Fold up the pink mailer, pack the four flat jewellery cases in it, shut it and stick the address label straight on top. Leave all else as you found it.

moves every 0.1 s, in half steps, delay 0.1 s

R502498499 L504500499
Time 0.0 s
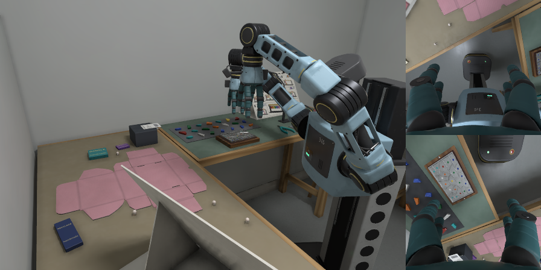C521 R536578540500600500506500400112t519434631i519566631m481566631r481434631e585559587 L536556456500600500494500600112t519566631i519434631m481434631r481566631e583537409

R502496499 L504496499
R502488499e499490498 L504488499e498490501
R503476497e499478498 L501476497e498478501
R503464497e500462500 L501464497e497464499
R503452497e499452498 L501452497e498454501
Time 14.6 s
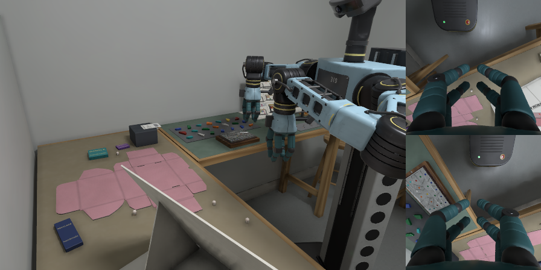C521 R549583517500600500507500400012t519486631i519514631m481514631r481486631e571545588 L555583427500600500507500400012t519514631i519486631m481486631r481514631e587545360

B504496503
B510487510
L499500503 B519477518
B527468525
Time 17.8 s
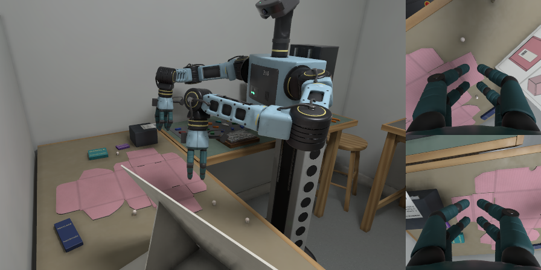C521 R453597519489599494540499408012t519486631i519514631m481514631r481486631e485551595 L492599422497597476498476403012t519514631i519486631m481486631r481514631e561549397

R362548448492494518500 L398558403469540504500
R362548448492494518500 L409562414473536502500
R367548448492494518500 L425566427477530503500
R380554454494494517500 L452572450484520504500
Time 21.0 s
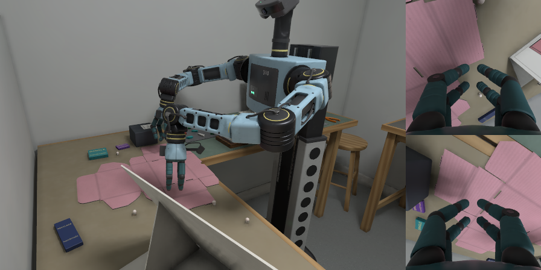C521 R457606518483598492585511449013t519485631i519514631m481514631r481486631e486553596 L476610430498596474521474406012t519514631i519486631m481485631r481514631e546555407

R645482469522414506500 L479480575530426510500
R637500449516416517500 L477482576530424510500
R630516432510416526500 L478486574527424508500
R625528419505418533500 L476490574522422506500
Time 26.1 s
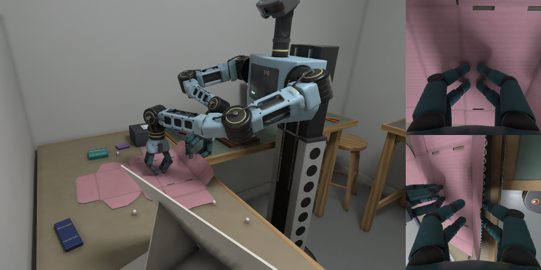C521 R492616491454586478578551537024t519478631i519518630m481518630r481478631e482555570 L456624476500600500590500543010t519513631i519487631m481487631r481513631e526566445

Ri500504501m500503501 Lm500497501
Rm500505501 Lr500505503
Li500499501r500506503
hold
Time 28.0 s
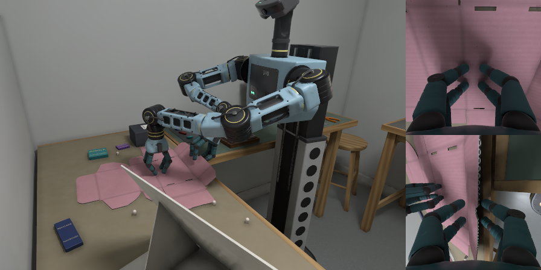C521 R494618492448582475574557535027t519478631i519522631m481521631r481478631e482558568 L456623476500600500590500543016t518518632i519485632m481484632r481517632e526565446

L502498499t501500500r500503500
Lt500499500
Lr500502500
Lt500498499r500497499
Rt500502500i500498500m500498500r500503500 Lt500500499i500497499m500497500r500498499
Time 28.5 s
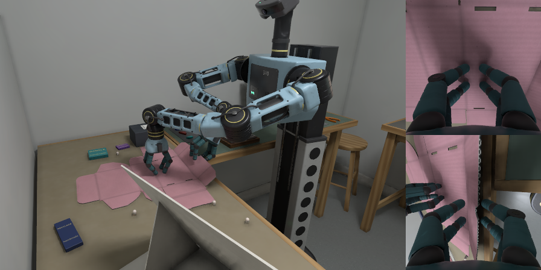C521 R494618492448582475574557535027t519478631i519522631m481521631r481478631e482558568 L456623476500600500590500543015t519517632i519486632m481486631r481519632e526565446

Rt500504500i500496500m500496500r500505500 Lt500509499i500489499m500489500r500506499
R500500500i500496500m500496500r500505500 Lt500509500i500489500
R500502500t500504500i500496500m500496500r500505500 L514478481508500503500t500506500
Rt500504500i500496500m500496500r500505500 L531448453518498508500
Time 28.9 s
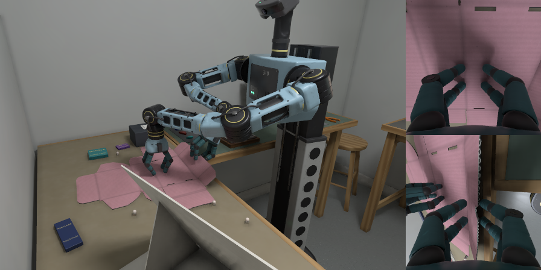C521 R494618492448582475574557535020t519482631i519518631m481518631r481483631e482558568 L456623476500600500590500543031t519524631i519477631m481477631r481523631e526565446

Rt500504500i500496500m500496500r500505500 L547420425528490506500
Rt500504500i500496500m500496500r500505500 L555408407535478497500
Rt500504500i500496500m500496500r500505500 L558414403538464482500
Rt500504500i500496500m500496500r500505500 L556432408539454467500
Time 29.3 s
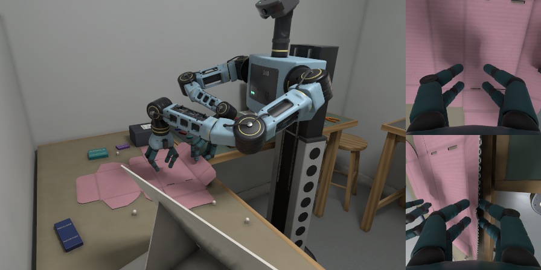C521 R494619492448582475574557535010t519487631i519514631m481514631r481488631e482558568 L463611465497599516587495549034t519525631i519475631m481475631r481525631e533568429

Rt500504500i500496500m500496500r500505500 L554446415537446457500
Rt500504500i500496500m500496500r500505500 L554456420537444453500e526484453
Rt500504500i500496500m500496500r500504500 L556462426536444451500e530472445
R503498501502500499500t500504500i500501500m500501500r500500499 L555466428536442451500e533470443
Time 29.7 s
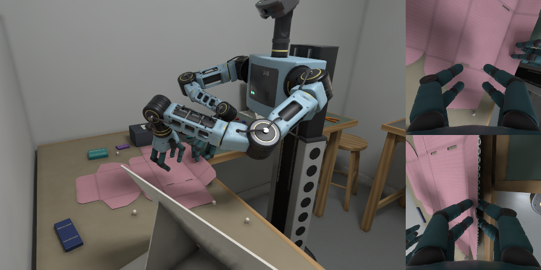C521 R494619492448582475574557535002t519492631i519510631m481510631r481492632e482558568 L472602451510592538564465568034t519525631i519475631m481475631r481525631e540568420

R505480502507500491500t500506497i500489495m500489495r500512494 L552472436535442449500e534474452
R509454505513500478500t500515491i500474485m500474485r500527484 L549478446534442450500e534488461
R517428510516500465500t500523484i500463472m500462472r500537472 L547490457533444448500
R528414515518500460500i500463472m500463472r500537471 L546498469531444449500
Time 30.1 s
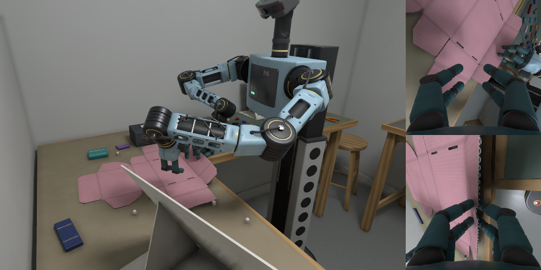C521 R495615492454586478578551538000t519495630i519509631m481509631r481495630e482556569 L480597441518578560526437573034t519525631i519475631m481475631r481525631e546563410

R543404521518500460500 L542504476531444449500
R561398529516498465500m500463471r500535472 L543508483531446449500
R574394535515498468500 L542514485531446449500
R580394539515498472500t500521487e495456487 L540520488531446449500
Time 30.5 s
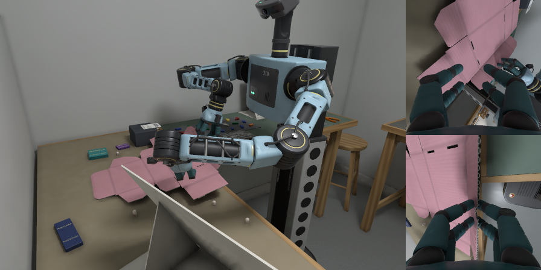C521 R501601495472595486586531541000t519496629i519508630m481508631r481496630e480549570 L486597438516562576488424564034t519525631i519475631m481475631r481525631e554567407

R583396540515500472500e494438485 L531550496530454458500
R581398541514500475500e497414488 L518586508527464472500
R565422532511500478500e500424494 L498590533525476488500
R539454521e502446499 L479560560521484498500
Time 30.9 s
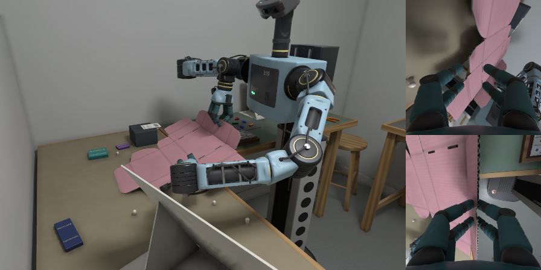C521 R516582502488599493589514543000t519496629i519508630m481508631r481496630e480540568 L492607437506542590451422540034t519525631i519475631m481475631r481525631e562573405

R515482511e502480499 L466526583517490506500
L462508593516492508500
L459500596517492510500
R503500501502500499500 L460500594517492510500
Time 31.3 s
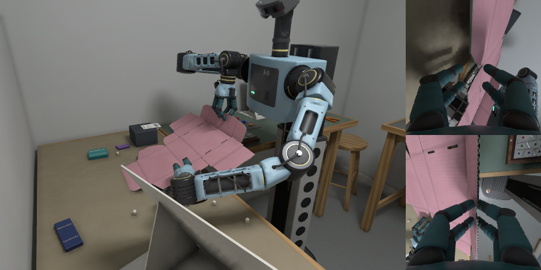C521 R519578504492600496589509544000t519496629i519508630m481508631r481496630e480533568 L486612450499532595451417527034t519525631i519475631m481475631r481525631e561579411

L469500573514494507500
L483498544
L495498519503498503500
hold
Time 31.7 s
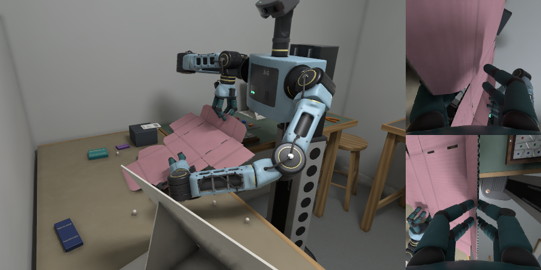C521 R519578504492600496589509544000t519496629i519508630m481508631r481496630e480533567 L481612461495525597453414520034t519525631i519475631m481475631r481525631e558583417

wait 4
R501498504 L501498504
hold
L501500504
Rt500520487i500463471m500462470
hold
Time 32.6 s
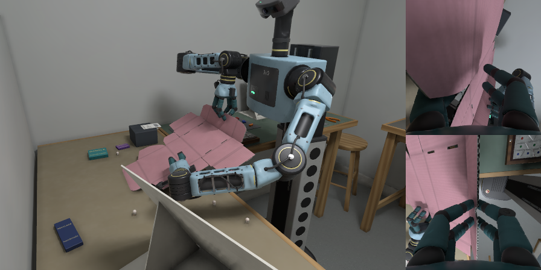C521 R519578504492600496589509544000t519496629i519508630m481508630r481496630e480533568 L481612461495524597454413519034t519525631i519475631m481475631r481525631e558584417

L501498502
hold
Lt500494500i500506500m500505500r500495500
hold
Lt500494500i500506500r500495500
Lt500494500i500506500m500505500r500495500
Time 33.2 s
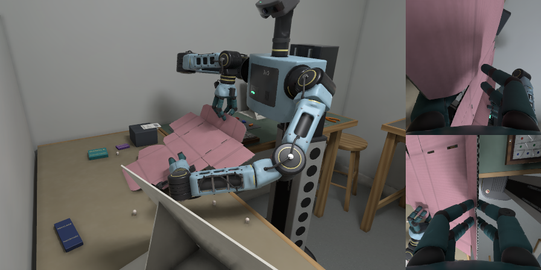C521 R519578504492600496590509544000t519495629i519508630m481508630r481496630e480533568 L481612461495524597454413519024t519520631i519479631m481479631r481521631e558584417

Lt500494500i500506500r500495500
Lt500494500i500506500m500505500r500495500
Lt500494500i500506500m500505500r500495500
Lt500494500i500506500m500504500r500495500
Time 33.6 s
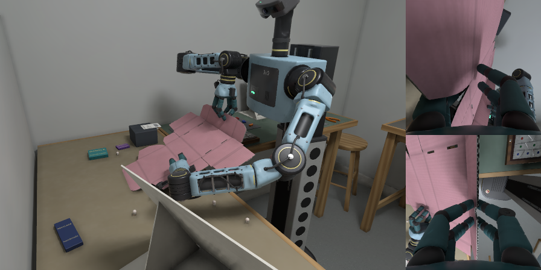C521 R519578504492600496590509544000t519495629i519508630m481508630r481496630e480533568 L481612461495524597454413519010t519512631i519486631m481484631r481516631e558584417

Lt500494500i500506500m500505500r500495500
Lt500499500i500506500m500500501r500495500
Lt500500499i500501500r500495500
Lm500500499r500495500
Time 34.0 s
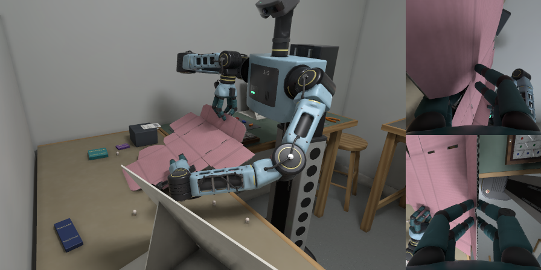C521 R519578504492600496590509544000t519495629i519508630m481508630r481496630e480533568 L481612461495524597454413519002t519510632i519491632m481485632r481510631e558584417

Lm500500499r500495500
Lt500490496i500514493m500514494r500490494
Lt500481490i500529483m500529485r500477485
Lt500473483i500538471m500538474r500468473
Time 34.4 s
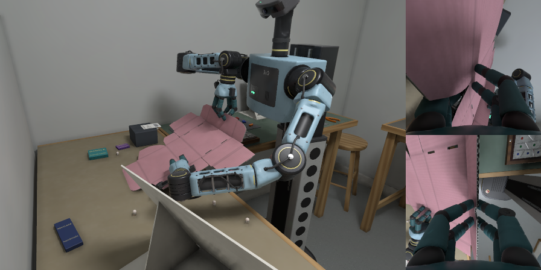C521 R519578504492600496590509544000t519495629i519508630m481508630r481496630e480533568 L481612461495524597454413519000t519508631i519493631m481488630r481503629e558584417

Rt500520488r500535473 Li500537471m500537474r500469475
Lr500470476
Li500537471r500471477
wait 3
R495504498505500496500 L497496499498500505500
R470520489510500483500 L480486493492500527500
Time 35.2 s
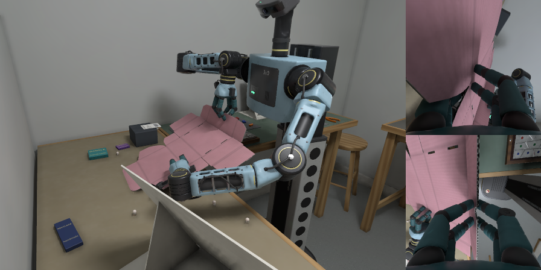C521 R519578504492600496590509544000t519495629i519508630m481508630r481496630e480533568 L481612462494524597454413519000t519507630i519494631m481489630r481502628e558584417

R443540478517500467500 L462476485484498552500
R423554471520500459500 L448470482481498570500
R418558468520500458500 L446470483480498573500
R423554469517500463500 L455474484483500565500
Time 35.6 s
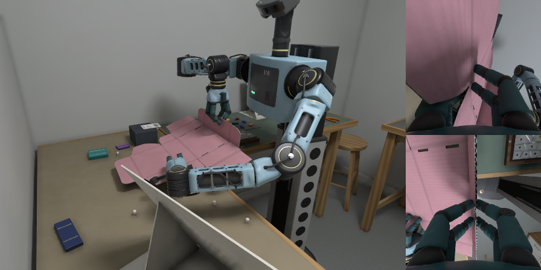C521 R512583501508600504590491544000t519495629i519507630m481508630r481496630e480539569 L475610459488528595475406525000t519506630i519494631m481490630r481502628e557583416

R429550468513500469500 L464480486486500557500
R433546469513500473500 L472484490488502550500
R435546468511500474500 L475486491487502548500
R435546468511502474500 L475486491487504548500t500477486i500538470
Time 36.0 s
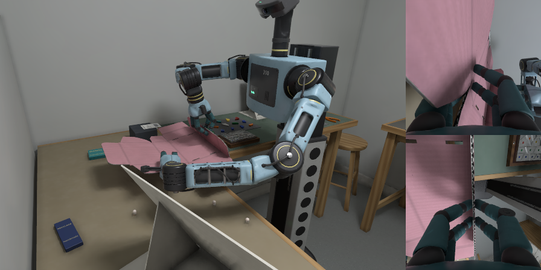C521 R500592496528595514585468542000t519495630i519507630m481507630r481495631e480546564 L468606456477530592507406533000t519506629i519493631m481491630r481503629e556582417

R435544468510502477500 L475486491487504548500
R438544469508502482500i500465473m500464471r500536471 L479488496487504548500
R441542472506500487500 L484488498485504549500
R444542473503500492500 L487488499483504550500
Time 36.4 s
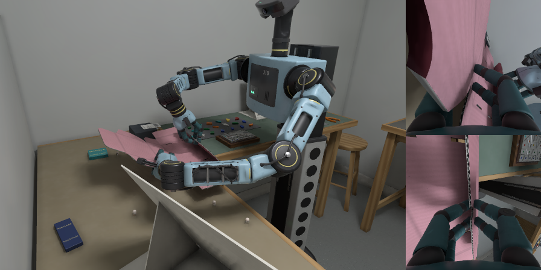C521 R491599492542588521579453539000t519494630i519506629m481507630r481495631e482550554 L463604453471531591529413539000t519506630i519494631m481491630r481503629e554582417

R451536475502500495500 L489488500484504545500
R467522483t500522486i500466474 L494492502489504530500
R483508490 L499496507495502515500
R494500496
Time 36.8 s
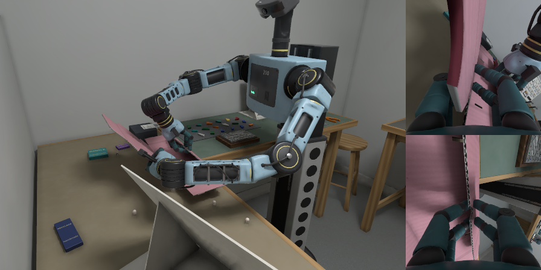C521 R482606487549584524575446537000t519493630i519506629m481507630r481495631e486552544 L460602451464530588554429546000t519507630i519495630m481491630r481503629e555582418

hold
Ri500467475m500465472
hold
R510496503494502513500 L506506509
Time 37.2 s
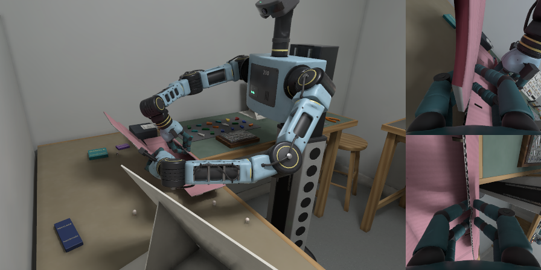C521 R481607487548584524575446538000t519493630i519506629m481507629r481495631e486552543 L460602451464530588556431547000t519507630i519495630m481490630r481503629e555582418

R526496511486502529500e473488562 L506514509
R542494518480502542500 L506522510
R551494525476500548500 L504526509
R552498527474500554500 L503526507
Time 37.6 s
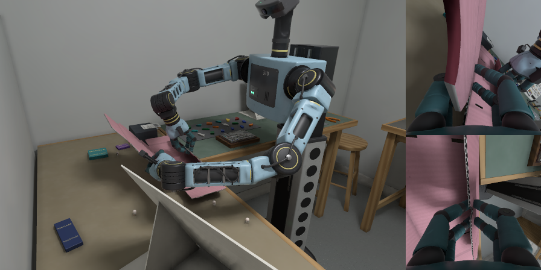C521 R485607488534592517583462540000t519493630i519506629m481506629r481494631e483551552 L460605452464530588555431546000t519507630i519495630m481491630r481503629e555583418

R554508526472500559500 L504526505
R553514524469500562500t500523486i500467476m500466473r500537470 L503526503
R555518523469500562500 L503526503
R548520522470500555500 L501524502
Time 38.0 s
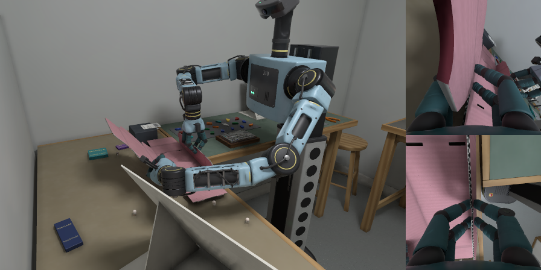C521 R492609492500600502590499544000t519494630i519506629m481506629r481494631e480549566 L460609452465530589555430545000t519507630i519494630m481492629r481504629e555584420

R537522517476500547500 L501522502
R527522513480498541500 L500520500
R523522508483498537500 L501520502
R517516506485498528500e500504496 L501514502
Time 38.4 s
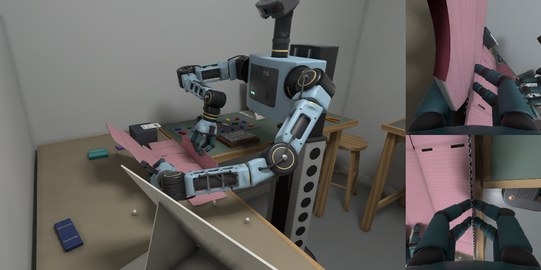C521 R497613494472595487586531542000t519494630i519506629m481507629r481494631e480549570 L460613452465530589555430545000t519507630i519494630m481492629r481504629e554584421

L503508501
R505502502496500506500
hold
hold
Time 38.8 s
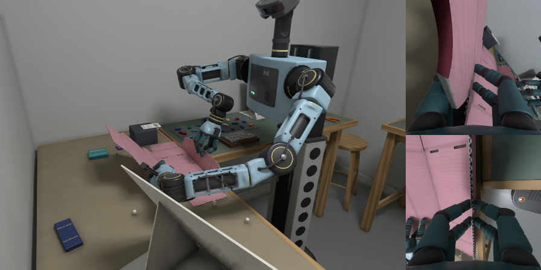C521 R498614495463591482582541540000t519494630i519506629m481506629r481494631e480550569 L460614452465530589555430546000t519507630i519494630m481492629r481504629e553584422

hold
R508506503494500513500 L513492506492502523500
R513510506488500529500 L524484512486506545500
R518512508482500540500 L535478516479510560500e554524485
R520512507480500542500 L537478517479512565500e555524486
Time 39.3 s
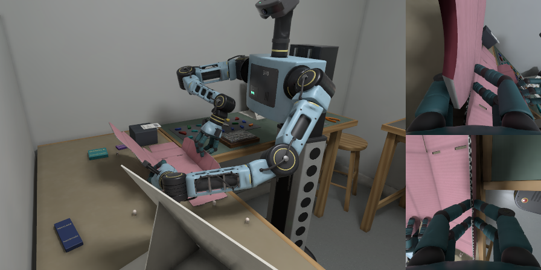C521 R499615495458588480579547539000t519494630i519506629m481506629r481494631e481551568 L461613453463530588561437547000t519507630i519494631m481492629r481505629e556586421

R518514508479500545500t500523485i500467476m500466474r500537469 L540484518477514565500
R517512506480500542500 L540490518477516565500
R512508504487500531500 L542494520475518566500t499476485i500537470m500532477r500468477
L542498520474518564500
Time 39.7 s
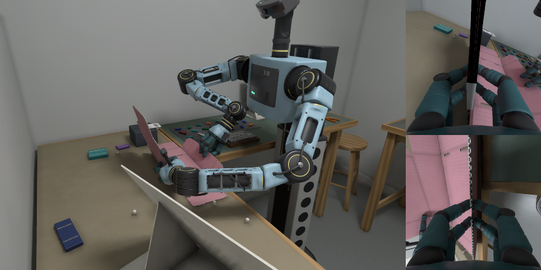C521 R501616497438573470565569532000t519494630i519506629m481506629r481494631e482555563 L467610456459528587582470549000t519507630i519494630m481493629r481505629e565590419

L543502521472518563500
R500502500499500503500 L541508522471518561500
L541512520469518562500
L540516518469518562500
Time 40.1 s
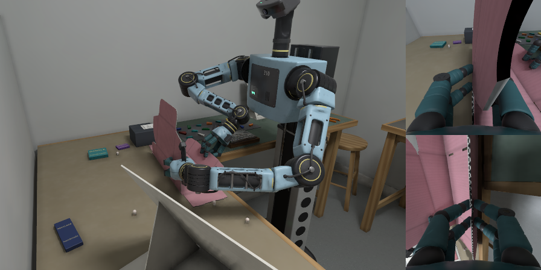C521 R502617497433567468560574530000t519494630i519506629m481506629r481494631e483557560 L474609459457527586590509542000t519507630i519494630m481494629r481506630e573593419

L538520519466518561500
L535524516466518559500m500530478r500466475
L532526515464516555500
Rm500466475r500538468 L529526514465514553500
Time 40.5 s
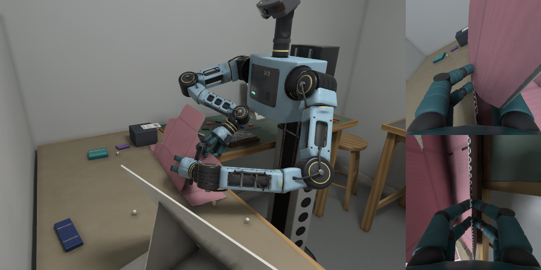C521 R502617497433567467560574529000t519494630i519506629m481506629r481494631e483557560 L480611462456528585584546529000t519507630i519495630m481494629r481506630e580595420

L526526511469512547500
L523524510473510541500t500475484m500529479r500465474
L516516507482508529500
Lr500464472
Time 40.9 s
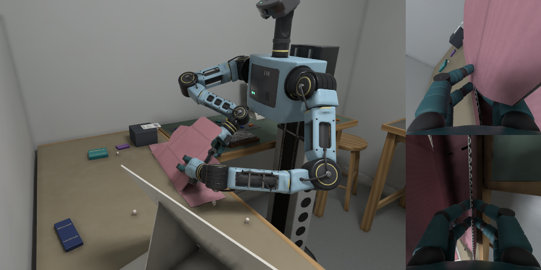C521 R502617496433567468560575529000t519494630i519506629m481506629r481494631e483557560 L484615464452531582569571513000t519507631i519495630m481494629r481506630e587596421

L505506502495504509500r500465473
L504504500
hold
L502500499502502499500
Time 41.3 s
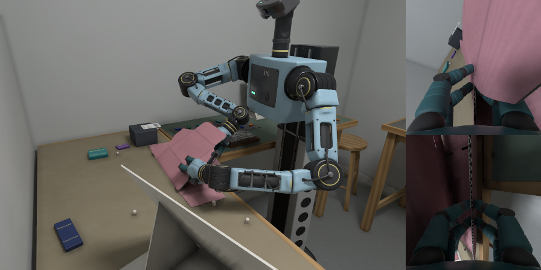C521 R502617496433567468560575529000t519494630i519506629m481506629r481494631e483557560 L485616465451532581564576509000t519507631i519495630m481494628r481506630e588597422

L491492495513498480500
L478480489528494458500e462488487
L467474483540488439500
L459472480543486431500
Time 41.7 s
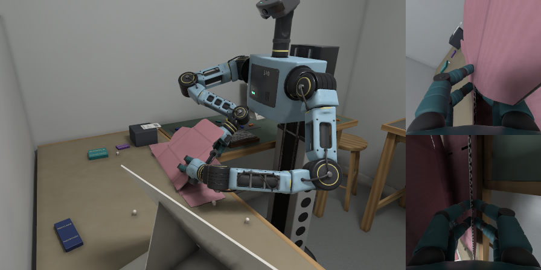C521 R502617496433566468560575529000t519494630i519506629m481506629r481494631e483557560 L484615464453530583571569515000t519507631i519495630m481494628r481506630e586596421

Ri500468477m500466475r500538467 L456476477544486428500t500474483i500536471m500528480r500464471
R499498503502500495500 L454482478542486429500
R491494499511500478500 L459490480535488436500
R483488494520500459500 L467496483527492448500m500529480r500465472
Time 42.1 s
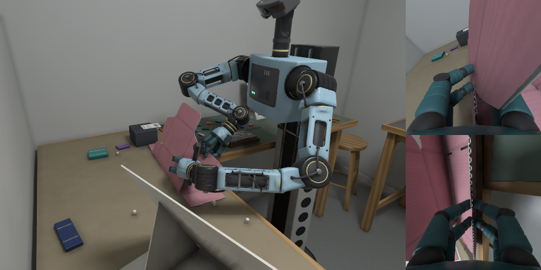C521 R502617496433567468560574529000t519494630i519506629m481507630r481495631e483557560 L477610461458527587589530534000t519507631i519495630m481494629r481506630e577594419

R475484491526500446500 L473500487520494458500
R471482488527500439500 L476502488518496460500
R471486488528500437500 L478504487517498463500
R472490485530500436500 L478506487518498465500
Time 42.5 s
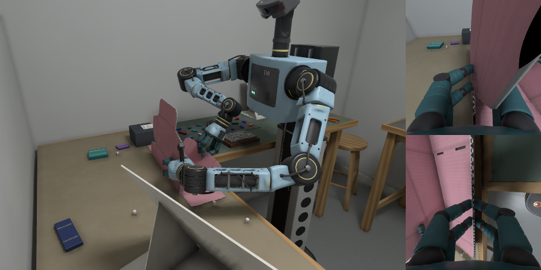C521 R499615496452585478576552538000t519494630i519507630m481507630r481495631e481551567 L472609458462526589592500540000t519507631i519495630m481493629r481505629e569591419

R473494487530500436500 L480508489517498467500
R475496486527500439500 L483508490515498468500
R483502490519500456500 L488508492
L494506496506500487500
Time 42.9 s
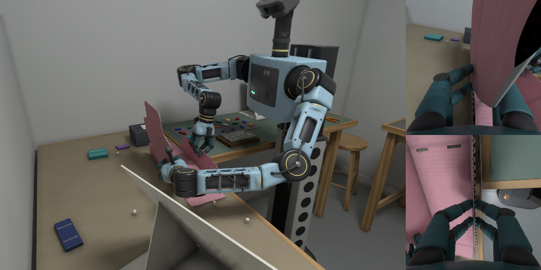C521 R495614494486599494589515543000t519495629i519507630m481507630r481495630e480549569 L468609457466524591589478539000t519507631i519495630m481493629r481505629e562589420

R501506497
L504504499502500499500r500466473
hold
Lr500465472
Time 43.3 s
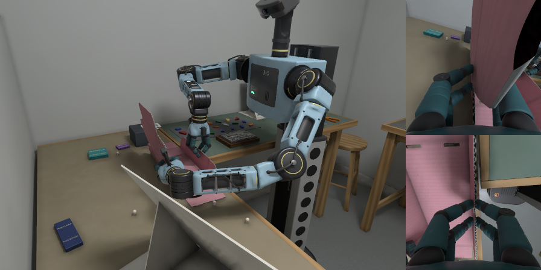C521 R494614493496600498590504543000t519495629i519507630m481507630r481495630e480549568 L467609456468524591588472539000t519507630i519495630m481493629r481506629e560588420

hold
hold
L502500499500500500500
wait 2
Ri500466476m500465474 L502500499
L502500499500500500500
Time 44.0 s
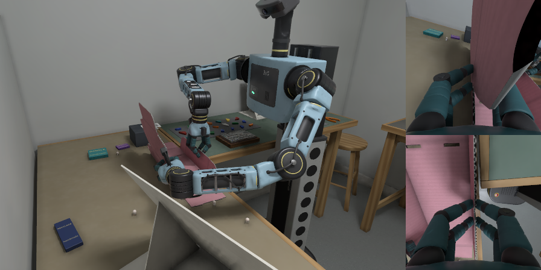C521 R494614493496600498590504543000t519495629i519507630m481507630r481495630e480549568 L467609456468525591588472539000t519507630i519495630m481493629r481506629e560588420

Li500536472m500529481
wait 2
R502510499 Lt500481489i500527482m500521488r500473482
R502514499 Lt500495497i500508496m500506497r500492496
Lt500502500i500498500m500498500r500502500
R502514499 Lt500504500i500496500m500496500r500504500
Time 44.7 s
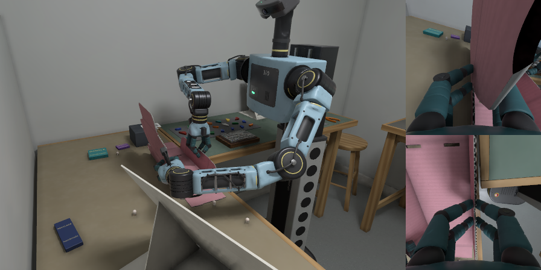C521 R494614493496600498590504543000t519495629i519507630m481507630r481495630e480549568 L467609456468525591588472539000t519508631i519494630m481492629r481506630e560588420

Lt500504500i500496500m500496500r500504500
Ri500465473m500465473r500536471 Lt500502500i500498500m500498500
Lm500501500
L504498494501498502500m500502500
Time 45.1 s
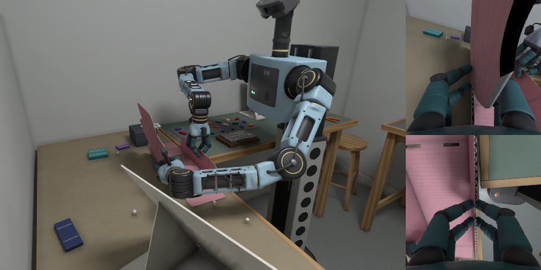C521 R494614493496600498590504543000t519495629i519507630m481507630r481495630e480549568 L467609456468525591588472539005t519512631i519490630m481489629r481510630e560588420

L521500466499490503500
L541502432495484504500
L557502406491478506500
L560500398489480509500m500502499
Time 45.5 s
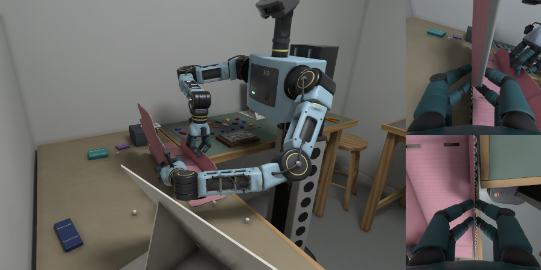C521 R494614493496600498590504543000t519495629i519507630m481507630r481495630e480549568 L470609452463525590586474543006t519512631i519490630m481489630r481511630e564588418

L550498411477492524500m500503499
L538498429466506538500
L523500450456522550500t500501500i500498500m500501500
L512504465453530554500i500497500m500497501r500502500
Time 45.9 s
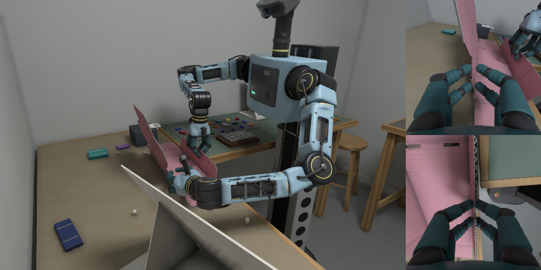C521 R494614493496600498590504543000t519495629i519507630m481507630r481495630e480549568 L478609437454530584584485551006t519512631i519490630m481491629r481511630e576588412

L500508478453538554500t500501500m500496502r500502501
L492514486454542551500t500501500i500498500m500496501r500502501
L487516490453544549500m500497501r500502501
L486516493453544549500
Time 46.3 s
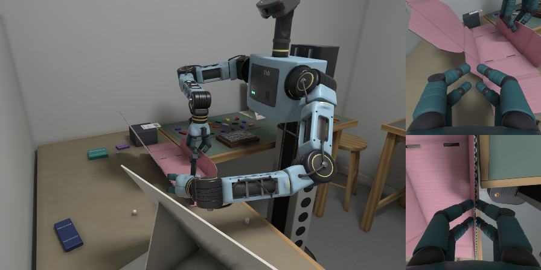C521 R494614493496600498590504543000t519495629i519507630m481507630r481495630e480549568 L479611431459540582591528531010t519513631i519487631m481488630r481513631e574586411

L486516493453544549500
L487516494453546549500
L487516494453546549500
L487516494453544549500
